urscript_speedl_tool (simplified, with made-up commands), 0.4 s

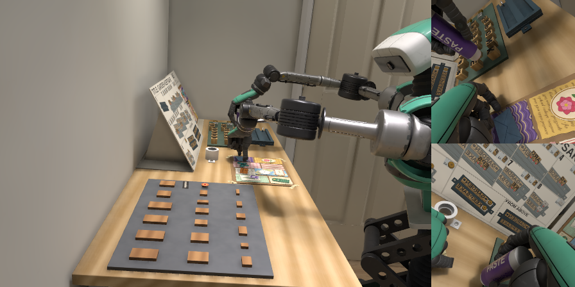R 118 328 1412, 2 100 -3, -99 2 14, 24, tips 15 25 125, 24 65 125, 6 64 125, -10 43 56, -22 42 51. L 123 430 1288, -1 100 -1, 19 -1 -98, 37, tips 15 -11 113, 15 -82 114, 6 -43 73, -10 -41 65, -21 -39 59. Base. Camera 440, 2 28 96, 100 -6 0

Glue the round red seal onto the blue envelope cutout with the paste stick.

right: speedl(in_tool([0.000, 0.000, 0.000, 0.00, 0.00, 0.00]), a=5)
right: rq_move(230)
right: set_thumb([0.000, 0.000, 0.000])
right: set_index([0.000, 0.000, 0.000])
right: set_middle([0.000, 0.000, 0.000])
right: set_ring([0.000, 0.000, 0.000])
right: set_little([0.000, 0.000, 0.000])
left: speedl(in_tool([-0.009, 0.011, -0.064, 0.00, 0.00, 0.00]), a=5)
left: rq_move(157)
left: set_thumb([0.000, 0.000, 0.000])
left: set_index([0.000, 0.000, 0.000])
left: set_middle([0.000, 0.000, 0.000])
left: set_ring([0.000, 0.003, 0.002])
left: set_little([0.000, 0.000, 0.000])
set_base([0.000, 0.000, 0.000])
